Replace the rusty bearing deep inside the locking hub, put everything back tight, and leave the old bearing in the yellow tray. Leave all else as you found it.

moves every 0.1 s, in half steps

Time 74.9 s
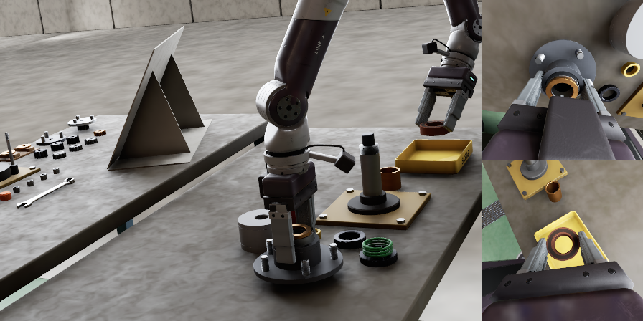C516 R589612662452576456433501574060e609498694 L509622540500600500544500590074e549507550

R509538508
R504518504
hold
hold
hold
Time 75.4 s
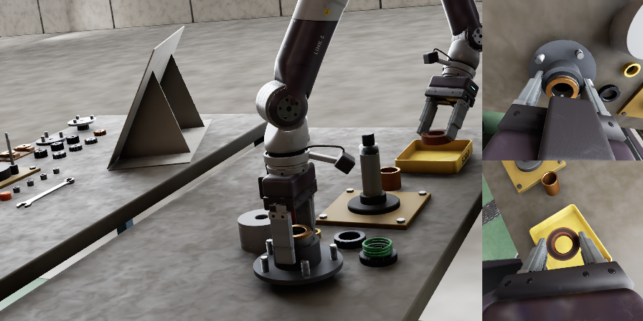C516 R589616662453577457433500574060e609503696 L509622540500600500544500590074e549507550

R504514501
R504532501
R504540501
R503538503
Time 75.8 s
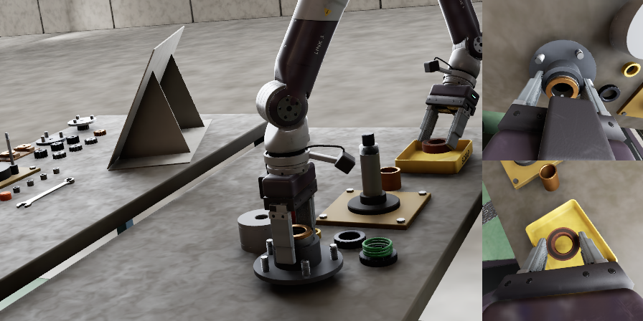C516 R589621662453577457433501574060e608509697 L509622540500600500544500590074e549507550

R504530501
R504522501
R504510501
hold
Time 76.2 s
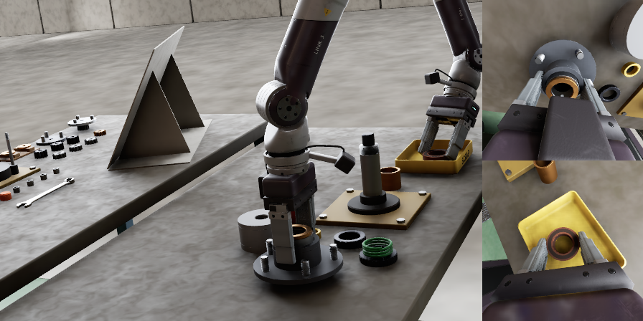C516 R589627662453577457433500574060e608515697 L509622540500600500544500590074e549507550

hold
R503500503
R503502503499500501518
hold
R504500501500500500500
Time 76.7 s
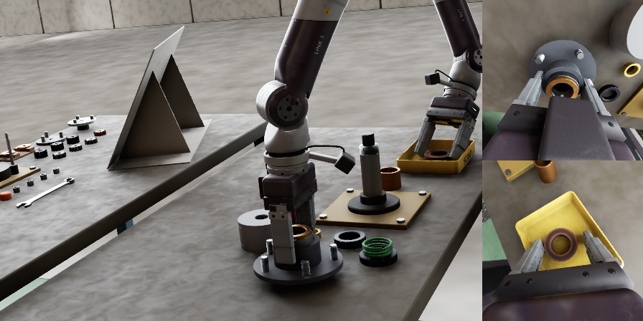C516 R589627662452576457433500574078e608515698 L509622540500600500544500590074e549507550

R504500501
R504496501
R504480501
R502458504
